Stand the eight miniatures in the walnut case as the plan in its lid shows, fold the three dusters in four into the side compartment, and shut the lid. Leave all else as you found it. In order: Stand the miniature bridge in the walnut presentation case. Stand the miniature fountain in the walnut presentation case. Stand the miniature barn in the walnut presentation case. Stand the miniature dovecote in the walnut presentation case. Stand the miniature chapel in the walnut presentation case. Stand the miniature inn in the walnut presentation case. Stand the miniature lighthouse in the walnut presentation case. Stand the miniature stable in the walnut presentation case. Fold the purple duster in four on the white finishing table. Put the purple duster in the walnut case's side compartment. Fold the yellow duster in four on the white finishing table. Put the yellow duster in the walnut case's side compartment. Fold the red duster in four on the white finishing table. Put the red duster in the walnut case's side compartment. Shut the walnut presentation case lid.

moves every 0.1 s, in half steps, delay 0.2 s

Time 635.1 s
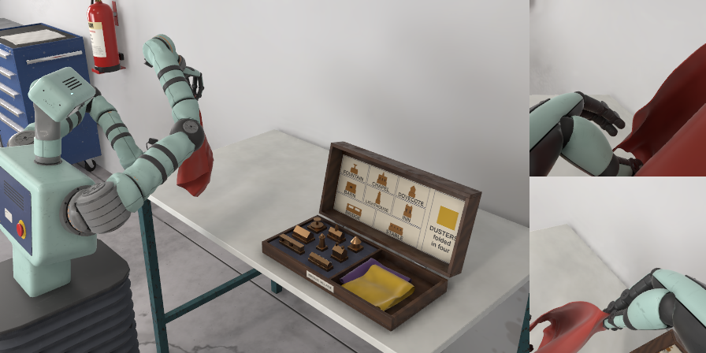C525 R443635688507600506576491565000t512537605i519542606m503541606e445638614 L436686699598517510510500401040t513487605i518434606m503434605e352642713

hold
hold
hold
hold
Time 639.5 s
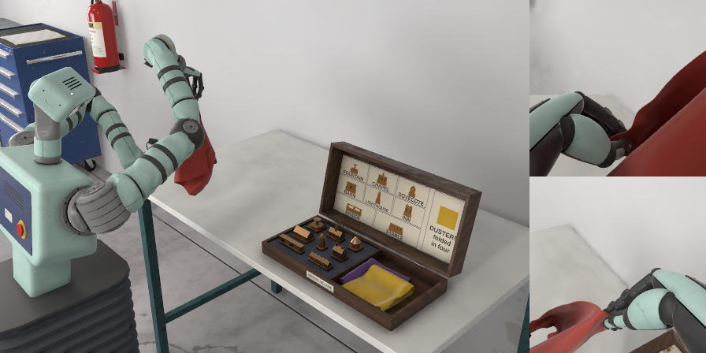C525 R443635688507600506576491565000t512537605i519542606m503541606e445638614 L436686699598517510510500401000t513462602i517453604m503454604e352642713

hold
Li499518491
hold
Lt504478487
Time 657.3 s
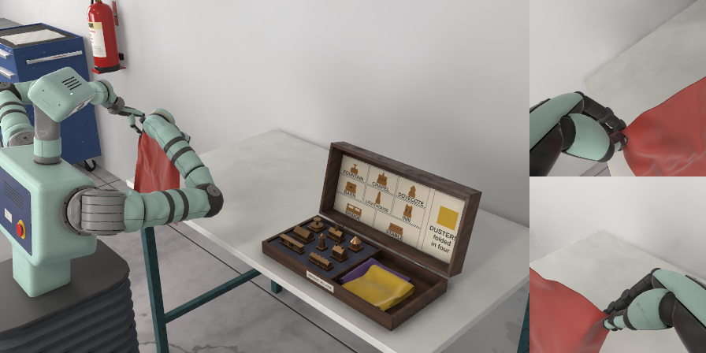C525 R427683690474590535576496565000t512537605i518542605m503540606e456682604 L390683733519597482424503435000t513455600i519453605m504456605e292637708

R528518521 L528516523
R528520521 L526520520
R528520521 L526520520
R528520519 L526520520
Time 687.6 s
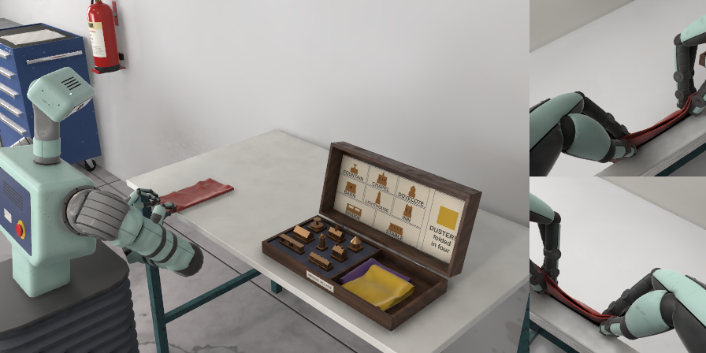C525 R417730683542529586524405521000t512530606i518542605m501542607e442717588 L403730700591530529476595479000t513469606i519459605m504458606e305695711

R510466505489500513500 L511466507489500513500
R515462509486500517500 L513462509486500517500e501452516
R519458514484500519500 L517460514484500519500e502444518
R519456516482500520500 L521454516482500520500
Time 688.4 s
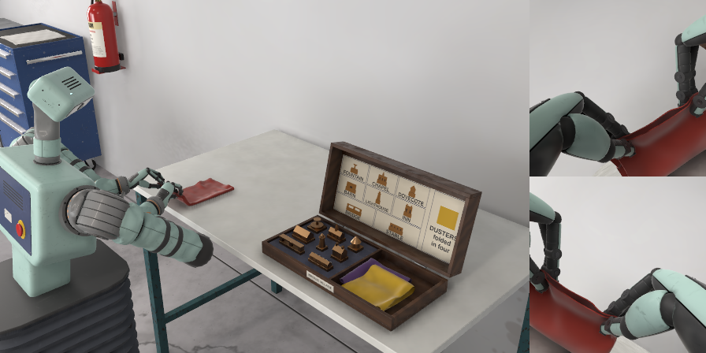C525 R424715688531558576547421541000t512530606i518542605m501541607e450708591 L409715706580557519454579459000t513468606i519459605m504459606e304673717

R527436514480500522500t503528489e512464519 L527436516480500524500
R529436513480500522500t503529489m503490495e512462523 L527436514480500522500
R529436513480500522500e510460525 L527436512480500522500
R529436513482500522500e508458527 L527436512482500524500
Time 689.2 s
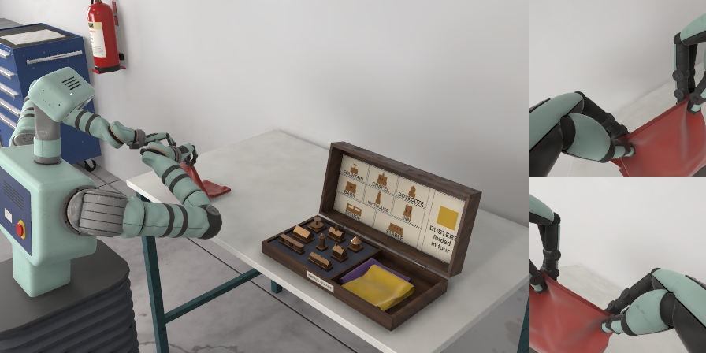C525 R435690695505584554569458559000t512533606i519542605m502539606e455691600 L421690713555584497431543441000t513468606i519459605m504459606e311645717

R523436488486500517500 L525434490486500517500
R524436482489502515500 L522436482486500517500
R522438478489502513500 L520438476489500515500
R522438474489500511500 L522438474489500513500
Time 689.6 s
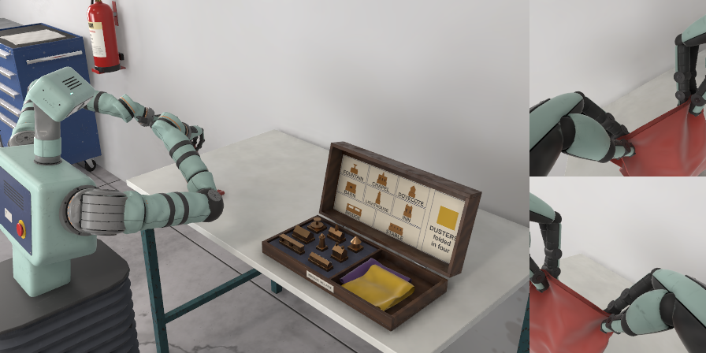C525 R441676694493590544573475563000t512533606i519542605m502539606e457681604 L426676712543589487427526437000t513468606i519459605m504459606e318635716

R523440472491500511500 L523440472489498511500
R523444468491500509500 L523444466491498509500
R525450462493500507500 L526450460493500509500
R528456454495500506500 L526456454495500508500
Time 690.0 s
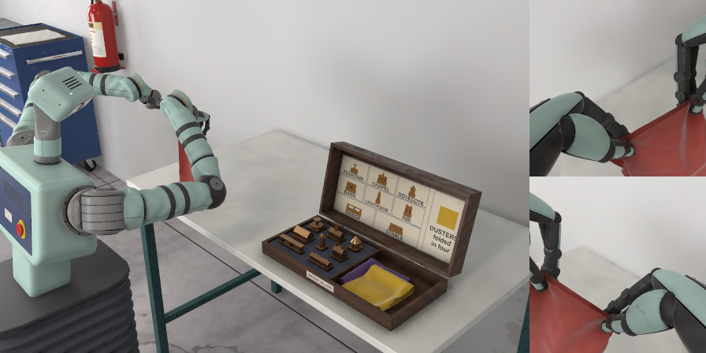C525 R445664689485592537575486564000t512533606i519542605m502539606e459671603 L431664706534592480425513435000t513468606i519459605m504459606e325628713

R529462448496500504500 L529462448498500504500
R529468444496500504500 L531468447498500502500e544474482
R531472445 L529474444e542474480
R529474444 L529474444
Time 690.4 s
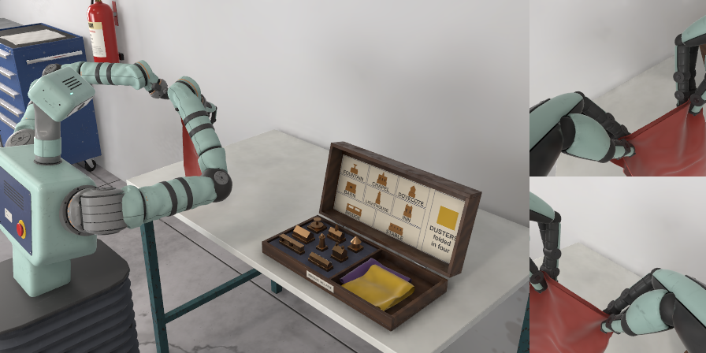C525 R451655679481592533576492565000t512533606i519542605m502539606e465666597 L437655697530592476424508435000t513468606i519459605m504459606e334622710

R529474444498500502500 L529474444500500500500
R529474444 L529474444
R529474444 L527476444498500500500
R529476444498500502500e518494459 L527476444498500502500
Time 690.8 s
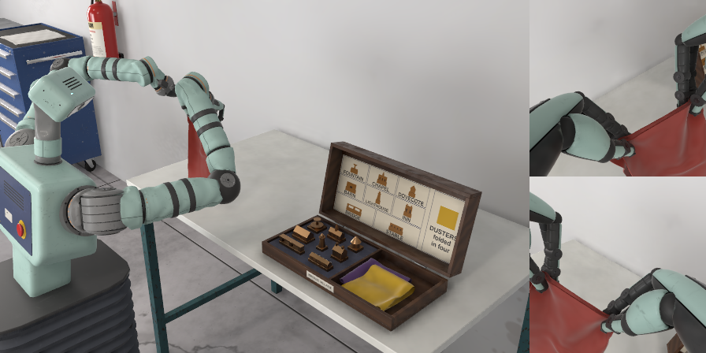C525 R458650668480592533576493565000t512533606i519542605m502539606e470663587 L443650685529593476424507435000t513468606i519459605m504459606e343617705

R529478442e516496459 L529478442
R529482442e514498457 L529480442
R527484442e512500455 L529484442
R527488442e512502451 L527490442
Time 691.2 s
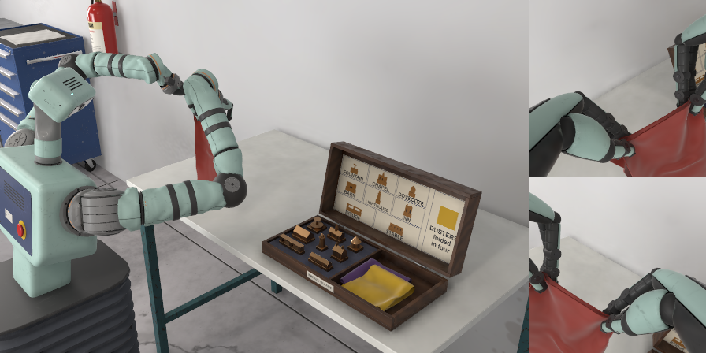C525 R465646655479592532576494565000t512533606i519542605m502539606e474661577 L450646673528593475424505435000t513468606i519459605m504459606e353612698

R527492442e510506453 L527494442
R527494444e508508455 L527494444
R527494446e506508456 L527494444
R525496448e504508460 L523494448
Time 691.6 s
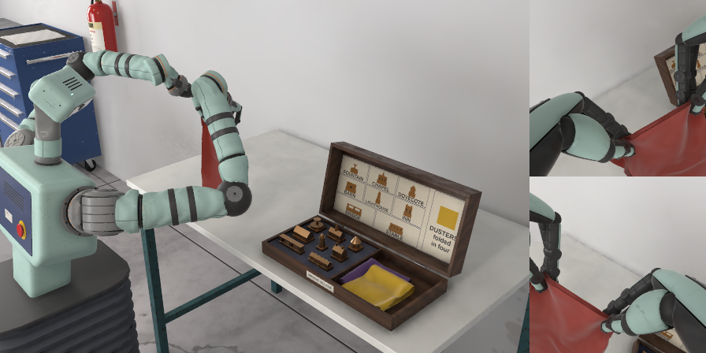C525 R472644643479592532576494565000t512533606i519542605m502539606e476662566 L457644660528593475424505435000t513468606i519459605m504459606e361610690

R522496452e501508462 L520494452
R520494458e501506468 L520496458
R518494461e501506472 L518496461
R515496465e500506476 L515496465
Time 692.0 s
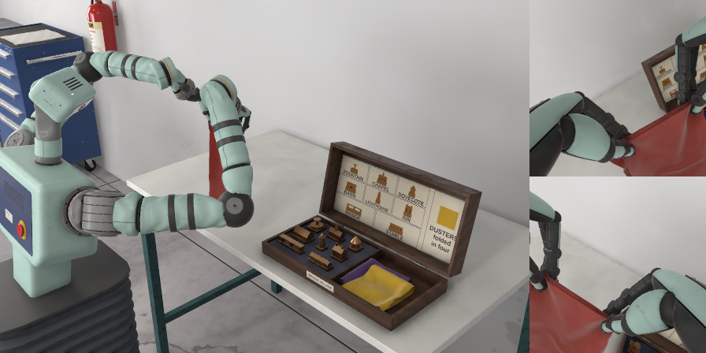C525 R478644631479592532576494565000t512533606i519542605m502539606e477663557 L463644649528593475424505435000t513468606i519459605m504459606e369608682

R513496469e500506480 L513496469
R510496473 L510496473
R510496477 L508496477
R508496479 L506496480
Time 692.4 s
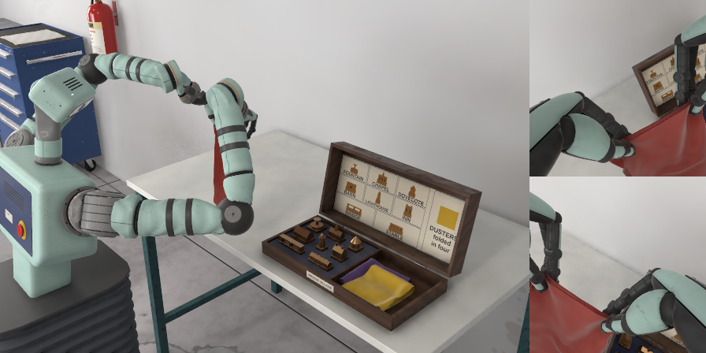C525 R482644624479592532576495565000t512533606i519542605m502539606e477664551 L467644641528593475424505435000t513468606i519459605m504459606e373609676

R504496482 L505496484
R503496488 L503496486
R501496492 L501496492
R498496496 L498496498
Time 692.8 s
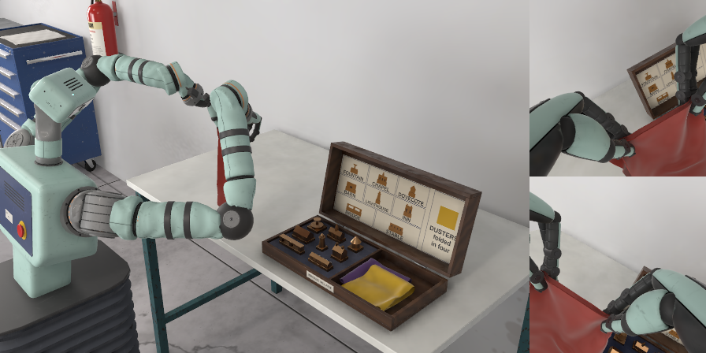C525 R484644620479592532576495565000t512533606i519542605m502539606e477665548 L469643637528593475424505435000t513468606i519459605m504459606e375609672

hold
hold
hold
hold
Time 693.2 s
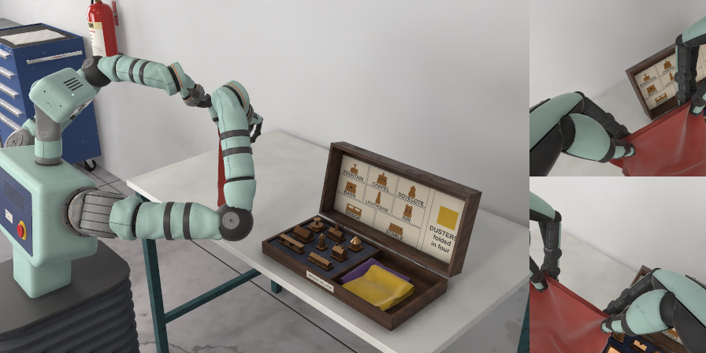C525 R484643619479592532576495565000t512533606i519542605m502539606e477664547 L470643636528593475424505435000t513468606i519459605m504459606e376609672

R496496502
R494496501 L494498501
hold
hold
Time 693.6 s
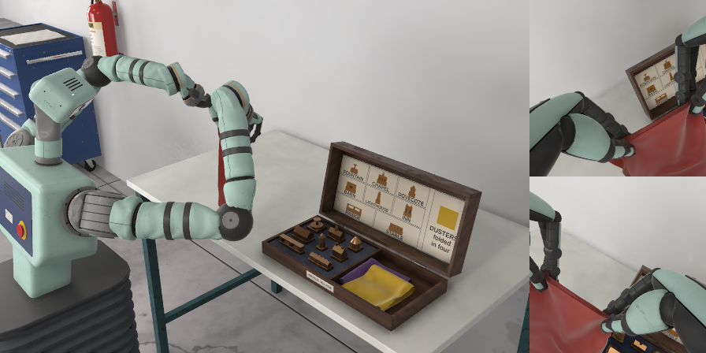C525 R484643619479592532576495565000t512533606i519542605m502539606e477664547 L470643636528593475424506435000t513468606i519459605m504459606e375609672

L496496502
hold
hold
hold
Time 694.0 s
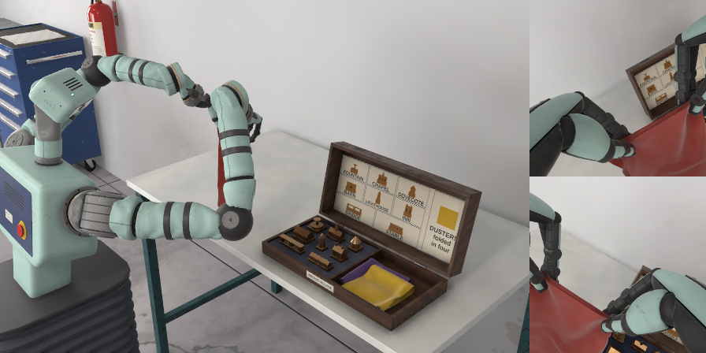C525 R484643619479593532576495565000t512533606i519542605m502539606e477664547 L469643636528593475424506435000t513468606i519459605m504459606e375609672

hold
hold
B500498500
B501492500
B502484500
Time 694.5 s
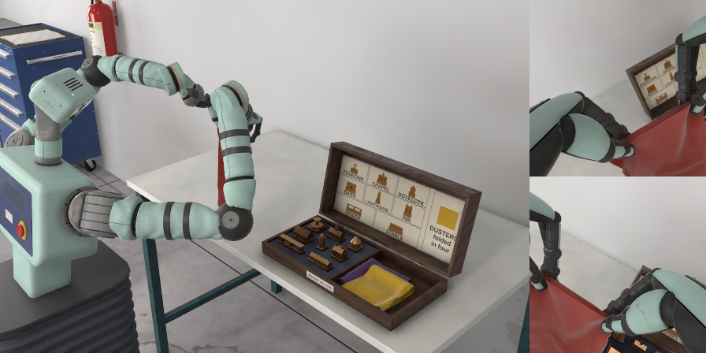C525 R484643619479593532576495565000t512533606i519542605m502539606e477664547 L469643636528593475424506435000t513468606i519459605m504459606e375609672

B504474500
B505465499
B506457499
B507450500
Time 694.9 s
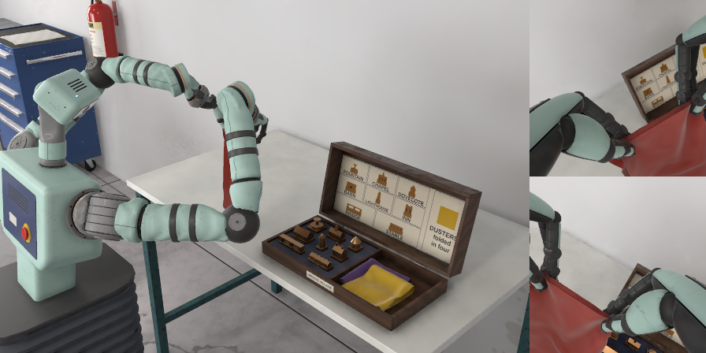C525 R492643612480593531576495565000t512533606i519542605m502539606e485664540 L477643630529592475424506435000t513468606i519459605m504459606e384609665

R498498496 B508444500
B509439499
B509436499
B510434499
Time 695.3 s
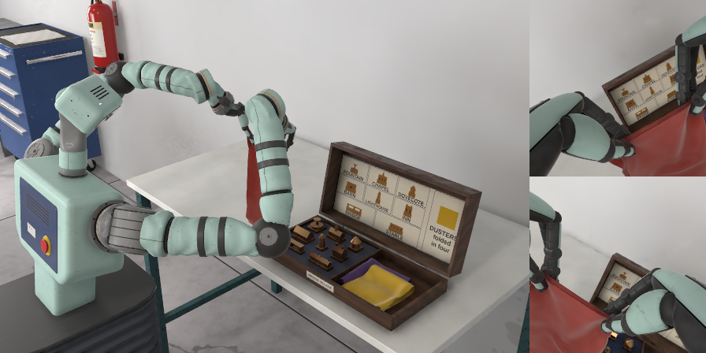C525 R510643596479593532576495565000t512533606i519542605m502539606e503664523 L496643613528593475424506435000t513468606i519459605m504459606e402609649

B510432499
B510432499
B509434500
B509437500
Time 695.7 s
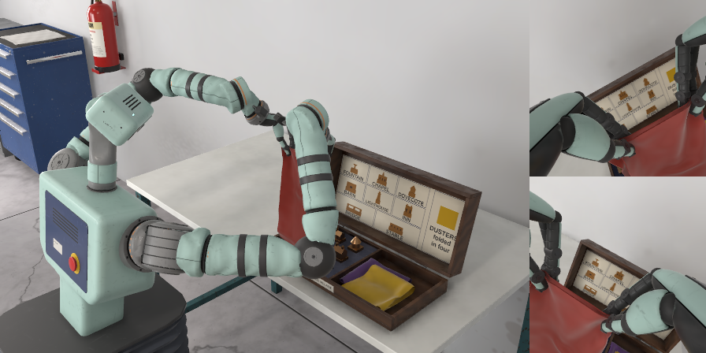C525 R533644575479592532576495565000t512533606i519542605m502539606e525664503 L519644593528593475424505435000t513468606i519459605m504459606e425609629

B508441499
B507447499
B507454499
B506461500
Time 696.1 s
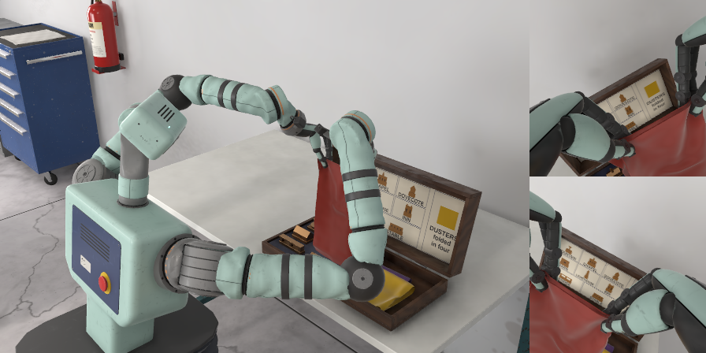C525 R553644557479592532576495565000t512533606i519542605m502539606e545664486 L539644575528593475424505435000t513468606i519459605m504459606e444609612

B504470500
B503479500
B502488500
hold
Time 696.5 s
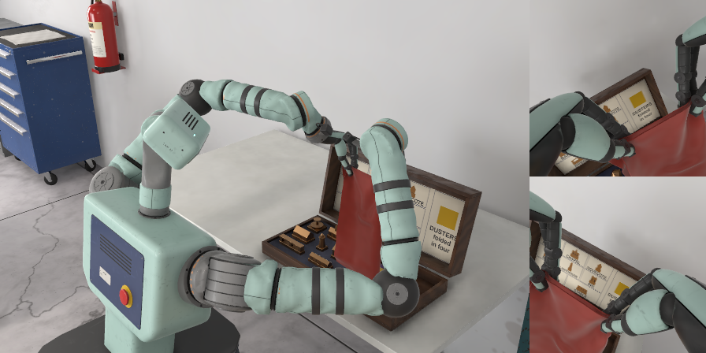C525 R564644548479592532576495565000t512533606i519542605m502539606e555664477 L549644565528593475424505435000t513468606i519459605m504459606e454609603

hold
hold
hold
hold
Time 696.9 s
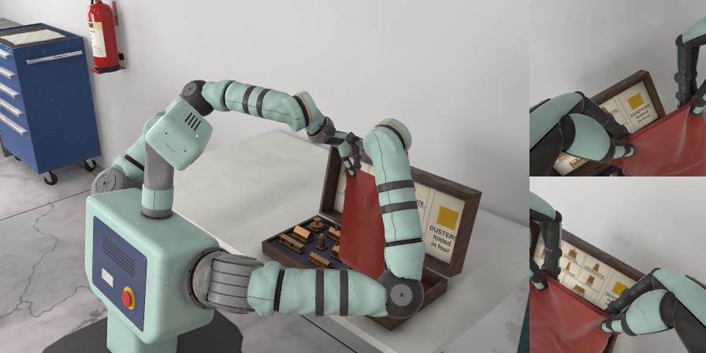C525 R563643548480593532576495565000t512533606i519542605m502539606e556664476 L549643566528593475424506435000t513468606i519459605m504459606e455609602

hold
hold
hold
hold
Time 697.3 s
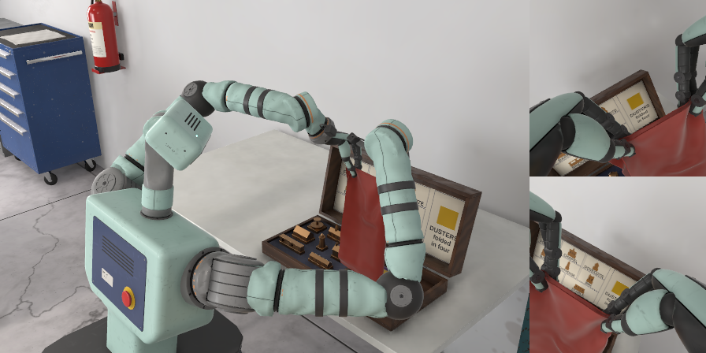C525 R564644547479592532576495565000t512533606i519542605m502539606e556664476 L550644565528593475424505435000t513468606i519459605m504459606e456609602

hold
hold
hold
hold
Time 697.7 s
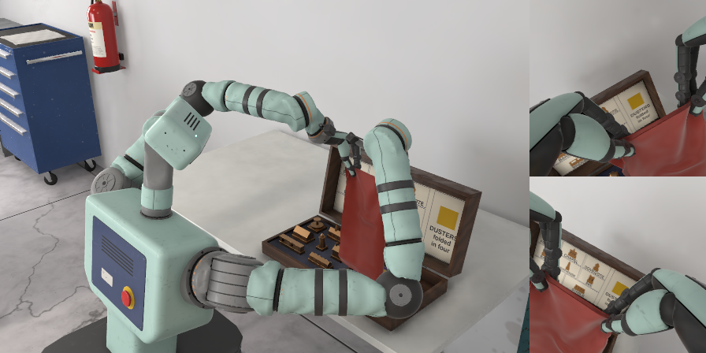C525 R564644548479593532576495565000t512533606i519542605m502539606e556664476 L549643565528593475424506435000t513468606i519459605m504459606e456609602

hold
hold
hold
hold
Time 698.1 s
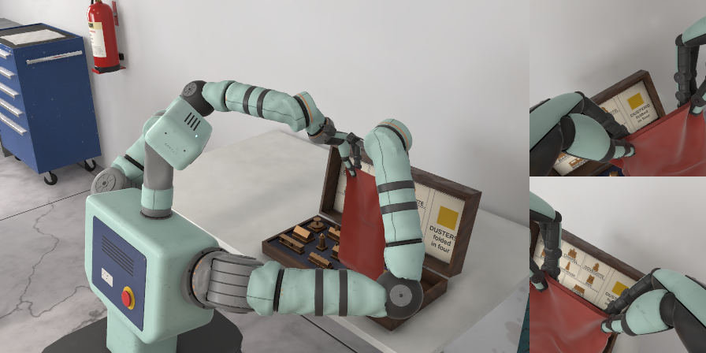C525 R564644548479593532576495565000t512533606i519542605m502539606e556664476 L549643565528593475424506435000t513468606i519459605m504459606e456609602

hold
hold
hold
hold
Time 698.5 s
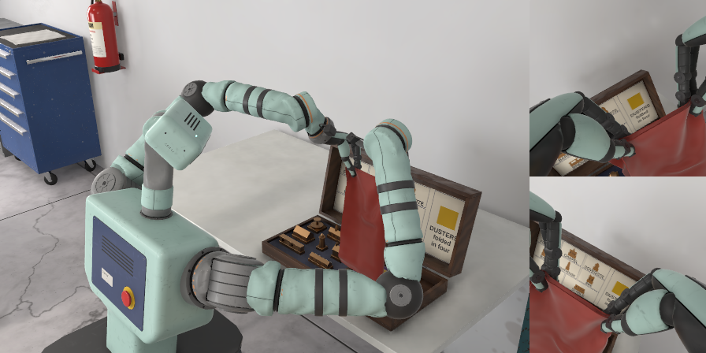C525 R564644548479592532576495565000t512533606i519542605m502539606e556664476 L550643565528593475424506435000t513468606i519459605m504459606e456609602

hold
hold
hold
hold
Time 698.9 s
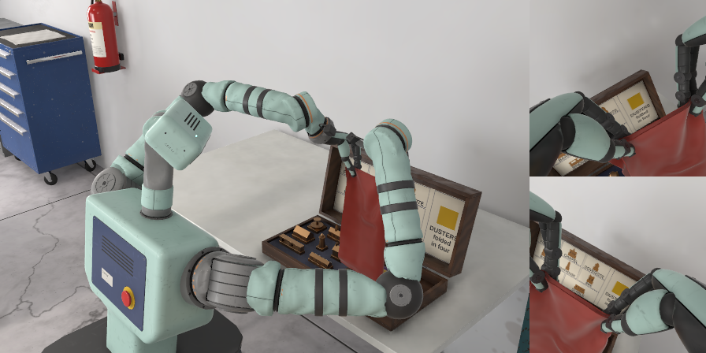C525 R564644548479593532576495565000t512533606i519542605m502539606e556664476 L549643565528593475424506435000t513468606i519459605m504459606e456609602

hold
hold
R494498497 L494500497
R490502495 L490502495
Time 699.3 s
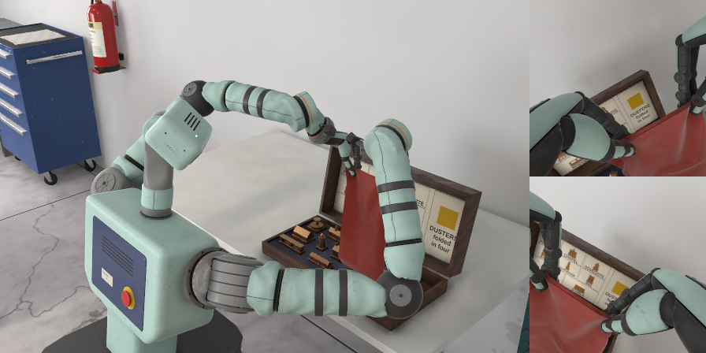C525 R564644548479592532576495565000t512533606i519542605m502539606e556664476 L549643565528593475424506435000t513468606i519459605m504459606e456609602

R487504491 L487504491
R485506489 L483506488
R481510486 L479510486
R477512484 L477514484
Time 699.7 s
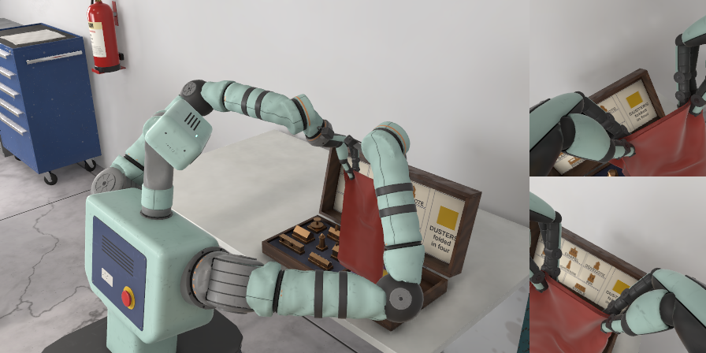C525 R562645546480592532576494564000t512533606i519542605m502539606e556665473 L548645563528593475424506435000t513468606i519459605m504459606e455608602

R474516480 L474516480
R470520477e494520477 L470518475
R470524477 L468524475
R472528479498498500500 L470530477
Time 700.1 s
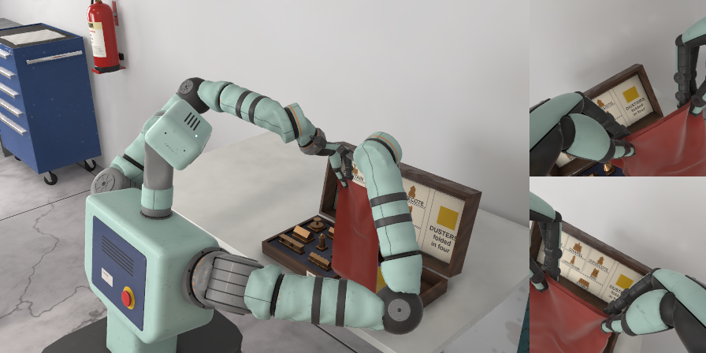C525 R557649542480592532576494564000t512533606i519542605m502539606e554669467 L543649559529592475424506435000t513468606i519459605m504459606e453606602

R478534482 L476536482
R481540486 L481540488
R490542495e490548497 L490542495
R502540504e493552511 L500542502
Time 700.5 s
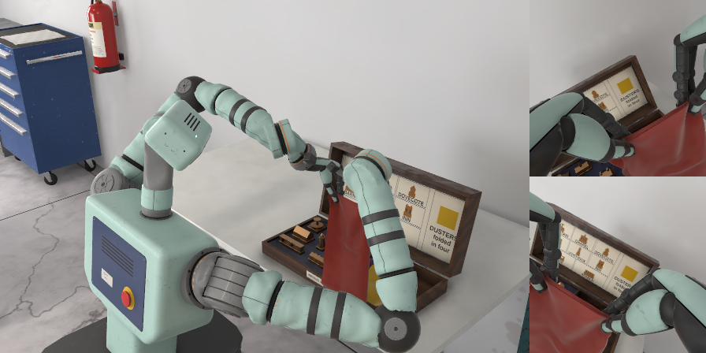C525 R552658538480593532576494565000t512533606i519542605m502539606e552675462 L538658555528593475424506435000t513468606i519459605m504459606e453606601

R515532515 L515534515
R526522526 L526520526
R531510531 L531510533
R531506533e504520545 L533506533
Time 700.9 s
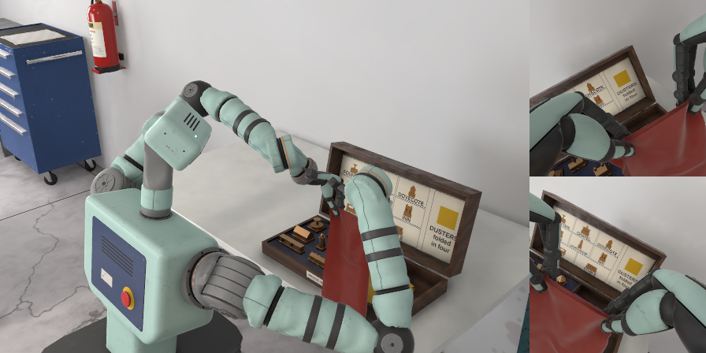C525 R556665540479593531576495565000t512533606i519542605m502539606e551684465 L541665557528593475424505435000t513468606i519459605m504459606e456610603

R531504531e502522548 L531506531
R532504529 L532506529
R530506527 L530506527
R526506526 L526506526
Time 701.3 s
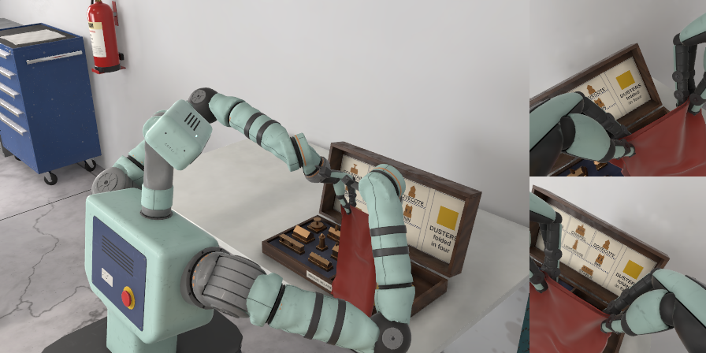C525 R564667547479593531576495565000t512533606i519542605m502539606e552687474 L549667564528593475424505435000t513468606i519459605m504459606e460615605

R522504524 L522504524
R520502520e497514536 L520504520
R517502518 L517502518
R515502515 L515502515
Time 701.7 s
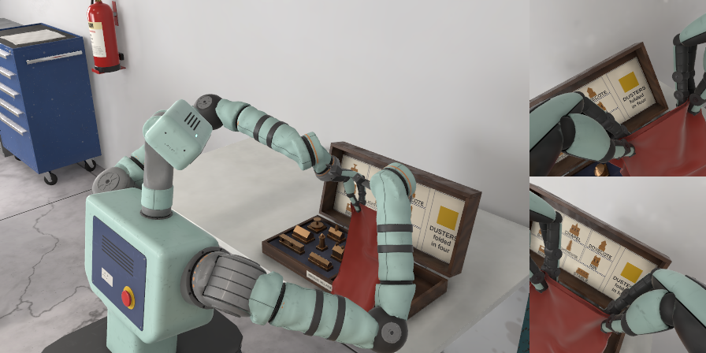C525 R570669553479593531576495565000t512533606i519542605m502539606e552689481 L555669570528593475424505435000t513468606i519459605m504459606e462620606

R511500513 L511500513
R509500509 L507500511
R505498507 L505500509
R503498506 L504498504
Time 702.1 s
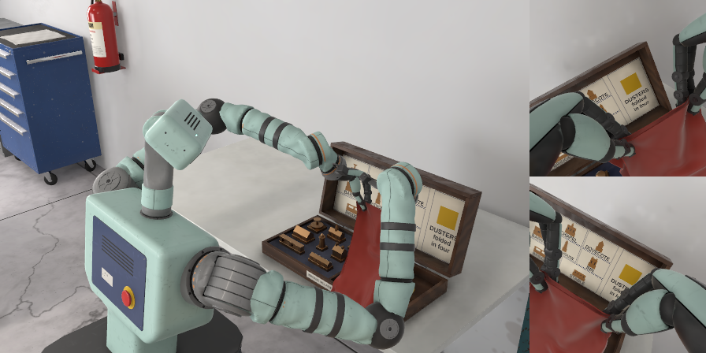C525 R573670555479593531576495565000t512533606i519542605m502539606e551690485 L559670573528593475424505435000t513468606i519459605m504459606e464622607

L500496502
hold
hold
hold
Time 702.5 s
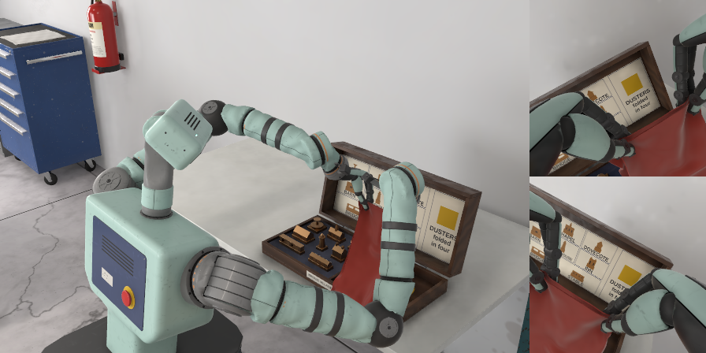C525 R574671556479593531576495565000t512533606i519542605m502539606e551690486 L559670573528593475424505435000t513468606i519459605m504459606e464623607

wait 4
R498496502 L500498502
R502498504 L502500504
R505500507 L503502506
R507502509 L507502509500498500500
R509504511 L511504511
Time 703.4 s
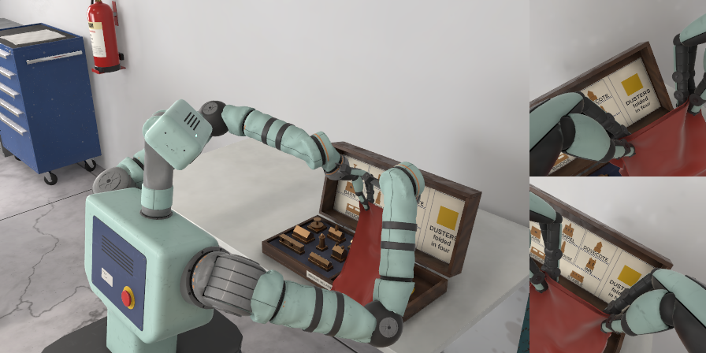C525 R575671557479593531576495565000t512533606i519542605m502539606e551691487 L560671574528593475424505435000t513468606i519459605m504459606e465624607

R513504511e494512528 L513506513
R517506514e493512530 L515506515
R517508518 L517508518
R515506515 L515510515
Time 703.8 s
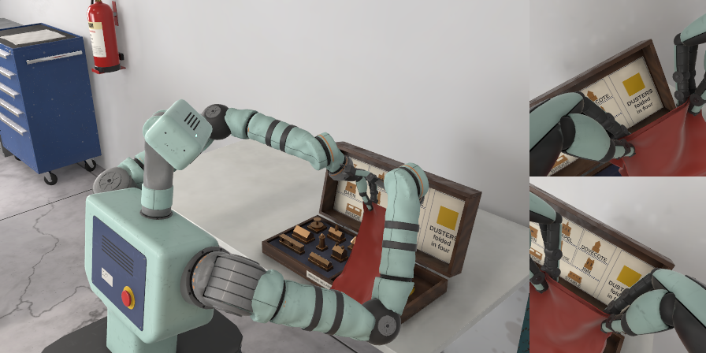C525 R578673559479593531576495565000t512533606i519542605m502539606e550692491 L564673576528593475424505435000t513468606i519459605m504459606e467627606

R513506513 L513508513
R511506511 L511506513
R507506511502502500500 L509506511
R505504509 L505504509
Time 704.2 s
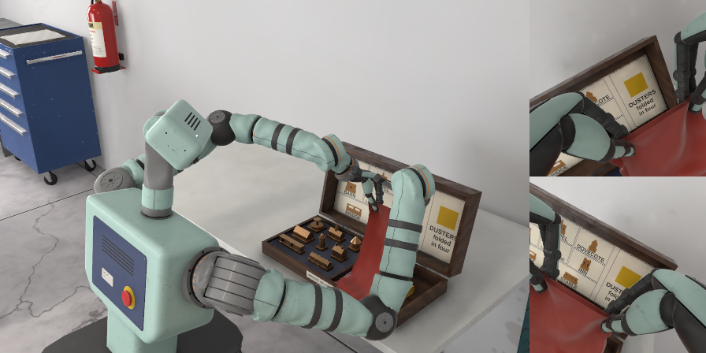C525 R582675562479593531576495565000t512533606i519542605m502539606e550693495 L568675580528593475424505435000t513468606i519459605m504459606e469631606

R505502507 L503502508
R503500506 L503502506
L502500504
R498498502
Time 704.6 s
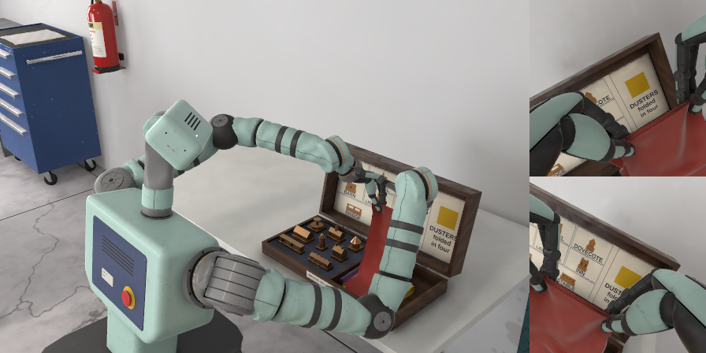C525 R584677564479592532576495565000t512533606i519542605m502539606e549694496 L570677582528593475424505435000t513468606i519459605m504459606e470633605

hold
hold
hold
hold
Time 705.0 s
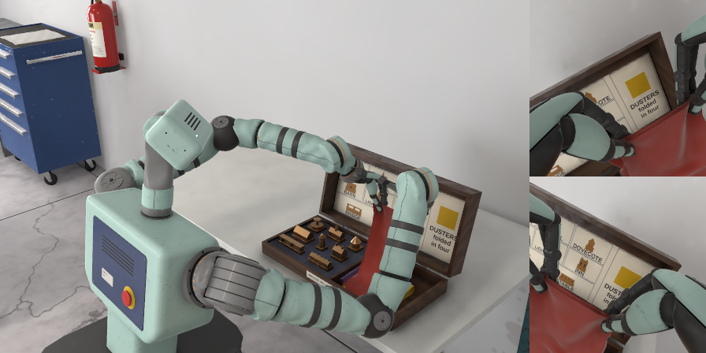C525 R585677565479592532576495565000t512533606i519542605m502539606e549694496 L570677582528593475425505435000t513468606i519459605m504459606e470633605

R500496502 L498498502
R504498504 L501500506498500500500
R505500509500498498500 L505502509
R507504511 L509504511
R511510511e494504520 L509510511
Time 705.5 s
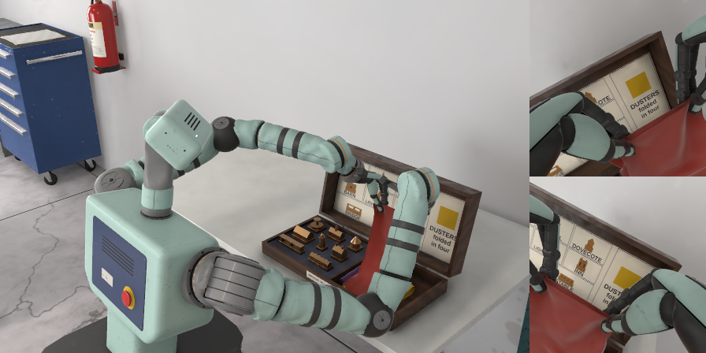C525 R586677566479592532576494565000t512533606i519542605m502539606e549694498 L571678583528593474424505435000t513468606i519459605m504459606e470634605

R511516511e492508519 L509516513
R509522513 L511522513
R511524511 L509524511
R511526511 L509526511
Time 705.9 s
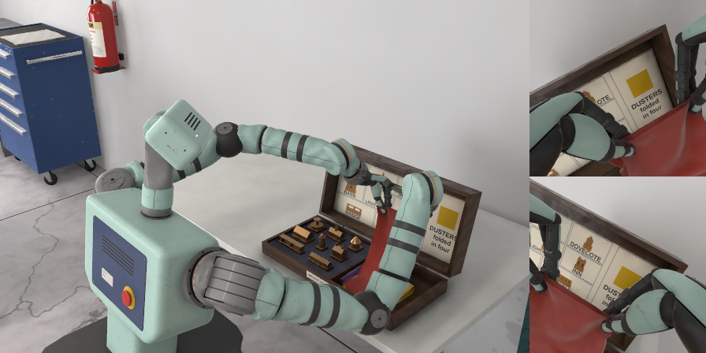C525 R589682568479593532575494565000t512533606i519542605m502539606e547695500 L574682586528592474424505435000t513468606i519459605m504459606e472639604

R509526511 L509526511
R507526511 L507526511
R507526509 L507528509
R507528509 L505528509
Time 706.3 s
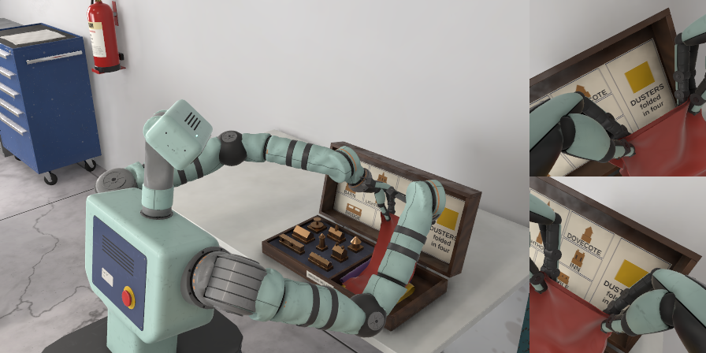C525 R592688571479593532575494565000t512533606i519542605m502539606e546698501 L577688588528592474424505435000t513468606i519459605m504459606e474644603

R505528509 L503530508
R503528506 L503530506500500498500e507522489
R502530504 L501530506502500496500
R496530498504500496500 L494526499505500494500
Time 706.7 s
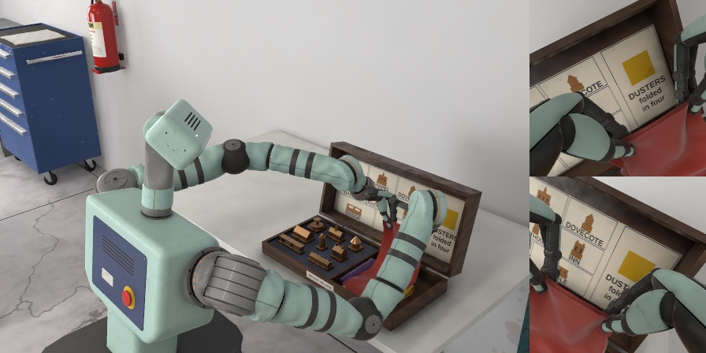C525 R594695573480593532575494565000t512533606i519542605m502539606e544701502 L579696590528592474424505435000t513468606i519459605m504459606e476649601

R489526493507500493500 L487526493507500493500
R481522486507500491500 L481524486509500491500
R478520482507500489500 L475520484509500491500
R474518482507500491500e472542481 L472518479507500493500
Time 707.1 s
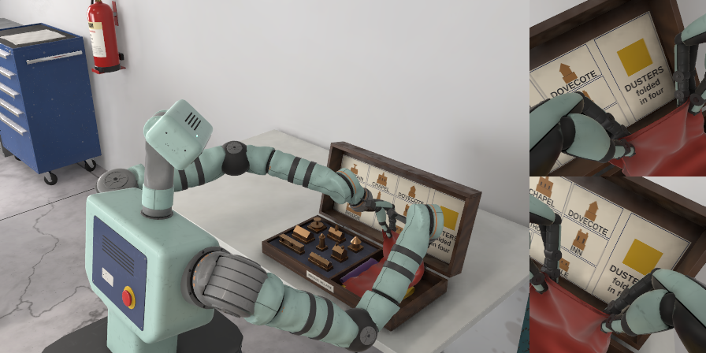C525 R593702571484592535575488565000t512533606i519542605m502539606e541707498 L578702589533592479425512435000t513468606i519459605m504459606e475649603

R474516482507500493500 L472516479505500492500
R474514480507500495500 L472512479505500494500
R474510480507500495500 L472510479505500494500
R474510482505498494500 L474510482505500494500
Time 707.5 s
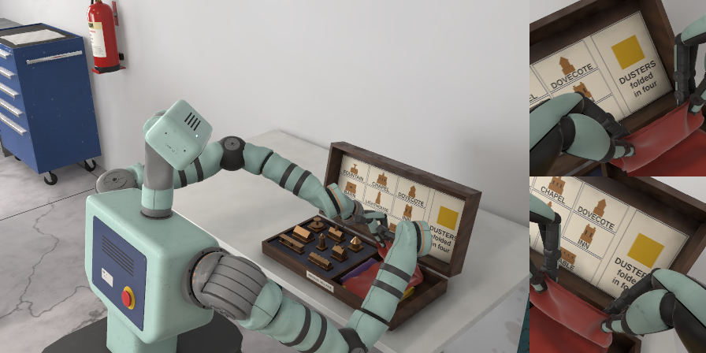C525 R588706567490591540574480564000t512533606i519542605m502539606e535716493 L573706584538591483426519436000t513468606i519459605m504459606e474647605

R476508482502498496500 L476510482504500496500e500498498
R479508484502500496500 L477508484504500496500
R481506486504500496500 L481506486504500496500
R483504488 L483506488
